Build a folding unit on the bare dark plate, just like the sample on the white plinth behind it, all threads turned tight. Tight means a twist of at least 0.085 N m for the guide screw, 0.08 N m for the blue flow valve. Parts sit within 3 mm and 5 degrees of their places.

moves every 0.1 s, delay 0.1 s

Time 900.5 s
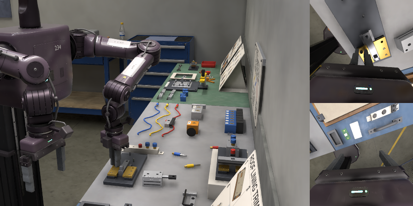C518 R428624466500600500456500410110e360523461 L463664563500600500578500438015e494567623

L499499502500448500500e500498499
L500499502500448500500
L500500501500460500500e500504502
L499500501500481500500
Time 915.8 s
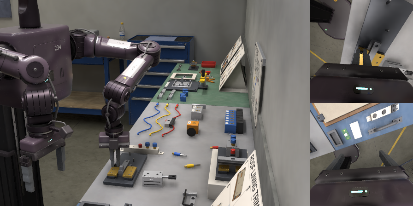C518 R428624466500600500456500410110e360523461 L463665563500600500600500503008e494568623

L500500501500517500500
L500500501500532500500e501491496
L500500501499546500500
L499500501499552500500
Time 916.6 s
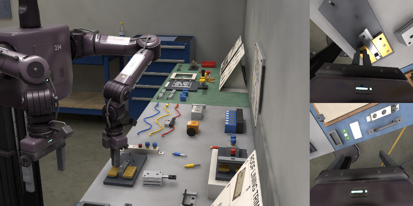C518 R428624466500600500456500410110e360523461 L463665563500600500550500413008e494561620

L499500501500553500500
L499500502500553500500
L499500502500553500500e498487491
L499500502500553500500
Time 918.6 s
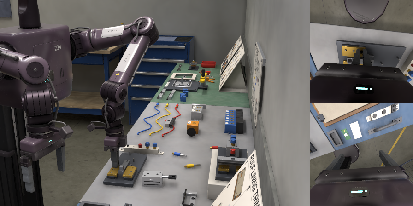C518 R428624466500600500456500410110e360523461 L463665563500600500524500597008e491543609

hold
hold
hold
hold
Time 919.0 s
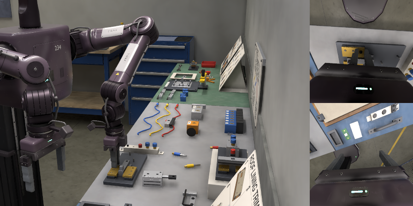C518 R428624466500600500456500410110e360523461 L463665563500600500524500597017e491543609

hold
L500493501
L500485503500498500504
L500477508500488500500
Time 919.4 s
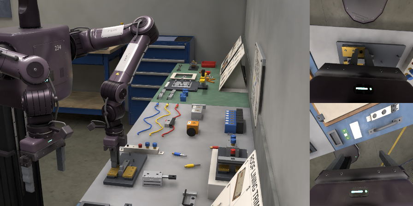C518 R428624466500600500456500410110e360523461 L463663563500600500523500597017e490541611

L501473514500478500500
L503481520500468500500
L503493523500462500500
L503499524500460500500e506519532
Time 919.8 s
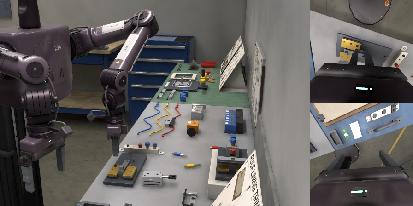C518 R428624466500600500456500410110e360523461 L464654569500600500485500599021e492539623

L504500524500459500500e505521535
L503500525501459500500
L503500525501459500500
L503500524500459500500e497515533
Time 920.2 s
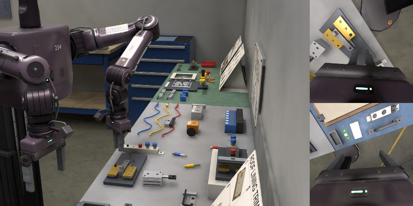C518 R428624466500600500456500410110e360523461 L466654579500600500430500571021e493545637

L502500524500460500500e496516537
L503500525500460500500
L503500524500460500500
L503500524500459499500
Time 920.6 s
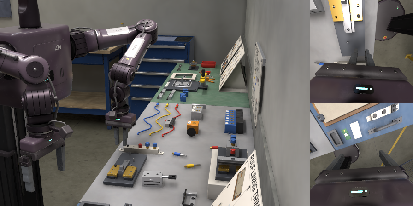C518 R428624466500600500456500410110e360523461 L467654590499600500401500517021e490551653

L503500524501459500500
L503500524501459500500
L502499524500460500500
L502499524500460500500e483503528
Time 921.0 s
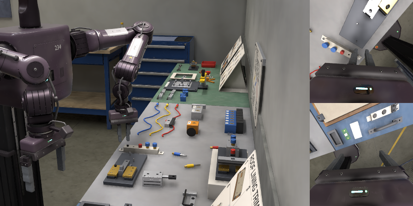C518 R428624466500600500456500410110e360523461 L469654599500600500407500463021e486553663

L503500524500459500500e482502526
L503500523500460500500
L503502522500463500500
L502509518501470500500
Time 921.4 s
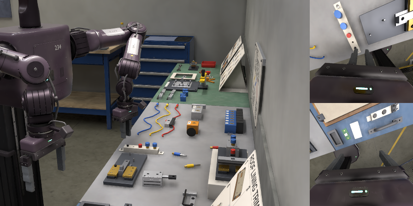C518 R428624466500600500456500410110e360523461 L471654610499600499452499412021e474556679

L501515513501478499500e491512509
L500515507500488499500
L500512503500495500500
L500506501
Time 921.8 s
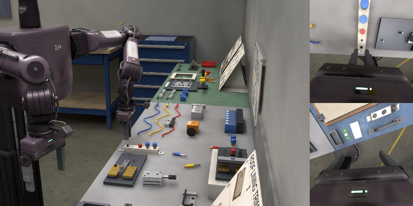C518 R428624466500600500456500410110e360523461 L471660615500600500479500402021e472560682

hold
hold
hold
hold
L499500500
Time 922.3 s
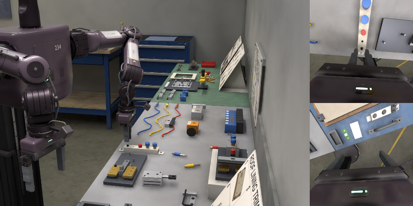C518 R428624466500600500456500410110e360523461 L471661615500600500479500402021e472560681

L499500499
hold
L499499500
hold
hold
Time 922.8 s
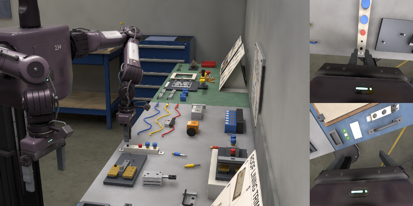C518 R428624466500600500456500410110e360523461 L471661614500600500479500402021e473560681

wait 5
L499503501
L499507501
L499512501500501500500
L499514501e503507497
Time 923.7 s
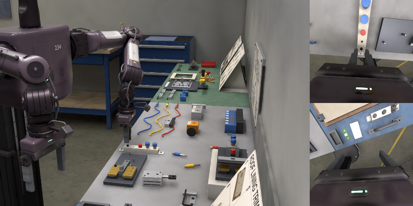C518 R428624466500600500456500410110e360523461 L471663615500600500479500402021e473561680

L499511501e501508498
L499506500e500507500
L500503500e501503499
hold
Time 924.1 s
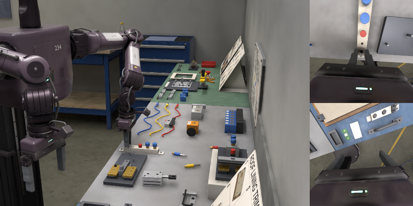C518 R428624466500600500456500410110e360523461 L471668615500600500478500402021e473563680

hold
L499499500500500500478
hold
L499499501
hold
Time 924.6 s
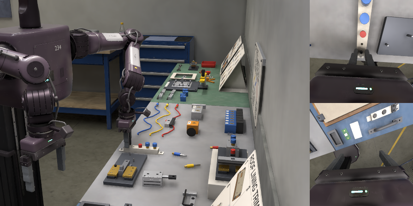C518 R428624466500600500456500410110e360524461 L471668614500600500478500402021e473563680

hold
hold
hold
hold
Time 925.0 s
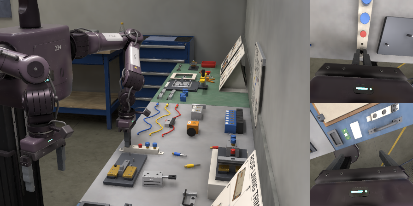C518 R428624466500600500456500410110e360524461 L471668615500600500478500402008e473563680

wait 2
L499495500
L499489501
L499483501
L499478500500499500500
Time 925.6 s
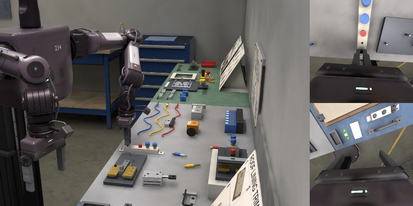C518 R428624466500600500456500410110e360524461 L471663615500600500478500402008e472562682

L500470496500495500500
L501464490500490500500
L503473478501478500500
L505487466501466500500
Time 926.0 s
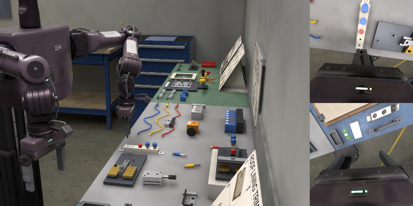C518 R428624466500600500456500410110e360523461 L472651610500600500497500400008e474559679

L506496460500461500500e534495456
Re503499500 L505499460500461500500e529491456
L505500462500461500500e525490454
L504500462499461500500e519494457
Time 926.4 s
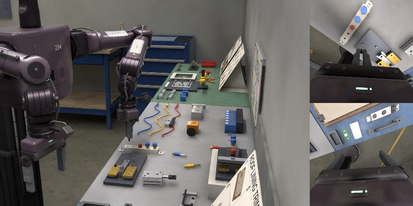C518 R428624466499600500456500410110e360523461 L475650592500600501553501415008e488556659

L504499462499460500500e516491457
Re503499499 L505499462500460500500e513494458
L506499462500461500500e510500461
L505501463500461500500e507502463
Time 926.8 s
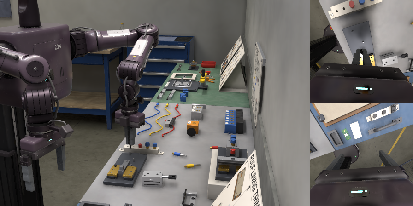C518 R428624466500600500456500410110e360524461 L477650575499600501592501460008e493554641

L506501464499462499500e504496462
L504506468499466499500e502502465
L503514477500475500500
L502520487500484500500
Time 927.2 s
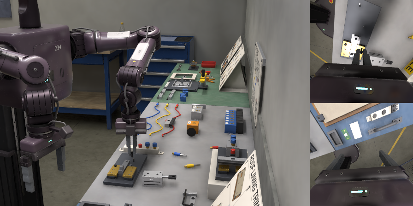C518 R428624466500600500456500410110e360524461 L479653560500600501600500508008e495555626

L501518495499492500500
L500512500
L500506501
L499501501
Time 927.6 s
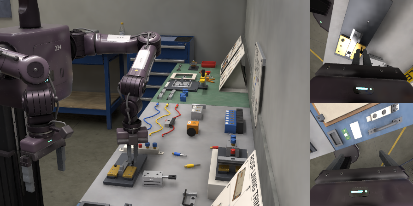C518 R428624466500600500456500410110e360524461 L480659559500600500599500516008e495559624

hold
hold
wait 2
L500499502
L500499503
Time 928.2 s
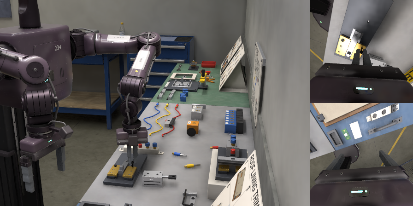C518 R428624466500600500456500410110e360524461 L479659559500600500599500515008e495559624

hold
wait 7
L500500501
L500501502
L499502502
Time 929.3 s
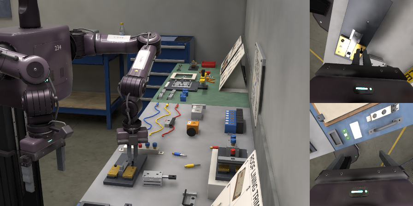C518 R428624466500600500456500410110e360524461 L480659559500600500599500515008e495559625

L499503502
L500505501
L500507501
L499507501
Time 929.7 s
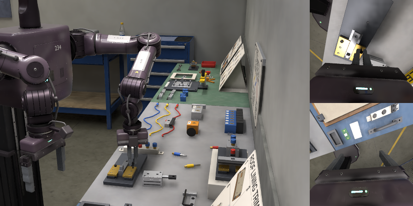C518 R428624466500600500456500410110e360524461 L480661559500600500599500515008e495561624

L499506501
L500504501
L500503501
hold
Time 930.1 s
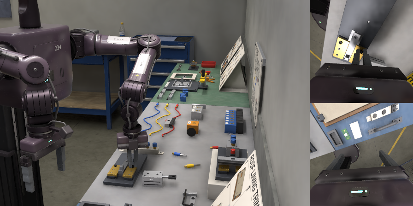C518 R428624466500600500456500410110e360524461 L480664559500600500599500515008e495562624

hold
hold
L500502501500508499500
L500502501500518499500e500496496
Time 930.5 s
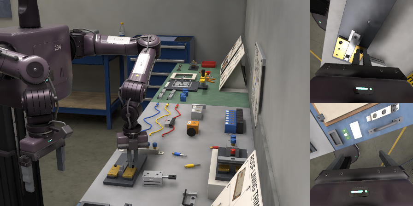C518 R428624466500600500456500410110e360524461 L480664559500600500599500514008e494562624

L500502501500532500500
L500502501500545500500e500488493
L500502501500551500500
L500502501500552500500
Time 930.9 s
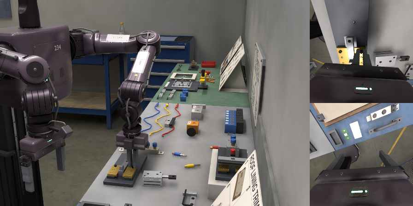C518 R428624466500600500456500410110e360524461 L480664559500600500592500461008e494558622

L499502501499553500500e499488493
L499502501499553500500
L499502501500552500500
L499502501500552500500e497486489
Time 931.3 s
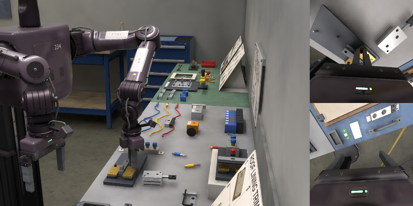C518 R428624466500600500456500410110e360523461 L480664559500600500527500404008e494551618

L499502502500553500500
L499502502500553500500e499495496
L499502502500552500500
L499502502500552500500e500501498
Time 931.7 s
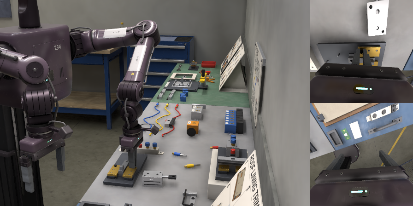C518 R428624466500600500456500410110e360524461 L480664559500600500460500408008e493548616

L499502502500553500500e500502499
L499502502500553500500e501504502
L499502502500552500500
L500502502500552500500e500502498
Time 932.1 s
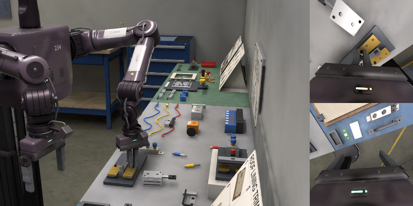C518 R428624466500600500456500410110e360524461 L480664559500600500404500474008e493547615

L500502502500553500500
L500501502500553500500e500502499
L500501502500552500500e501504502
L500501502500552500500e500503499
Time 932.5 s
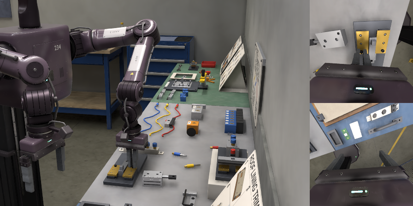C518 R428624466500600500456500410110e360524461 L480664559500600500409500542008e493547615

L500501502500553500500e500502498
L500501502500552500500e499501496
L500501502500552500500
L500501502500549500500
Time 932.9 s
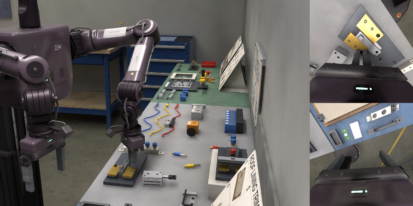C518 R428624466500600500456500410110e360524461 L480664559500600500475500597008e492546615

L500501502500531500500
hold
hold
hold
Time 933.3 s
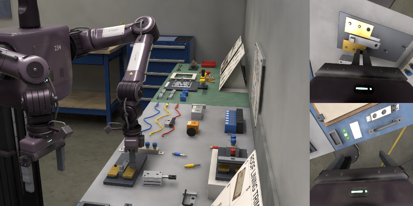C518 R428624466500600500456500410110e360524461 L480664559500600500502500600008e492543613

L500501502500500500510
L500501502500500500506
hold
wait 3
L499500501500488499500
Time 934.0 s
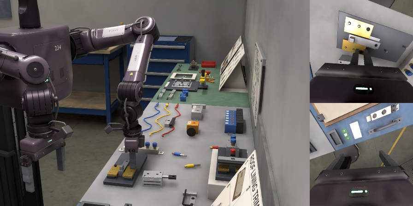C518 R428624466500600500456500410110e360524461 L480664559500600500502500600014e492544613

L499499501500465499500
L500499501500450500500
L500500502500446500500
L500500502500446500500
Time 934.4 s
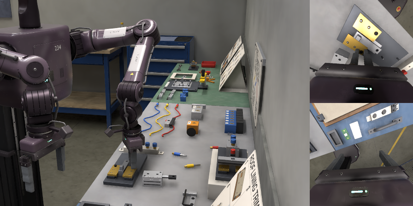C518 R428624466500600500456500410110e360524461 L480664559500600500449500586014e493549617

L499500501500445500500
L499499501500445500500
L499499501500446500500
Re503498500 L500500502500446500500e501512506
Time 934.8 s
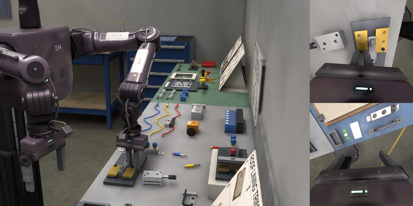C518 R428624466500600500456500410110e360524461 L480664559500600500402500520014e494556621

L500500502500446500500
L500500501500445499500
L499500501500445499500
L499499501500445500500
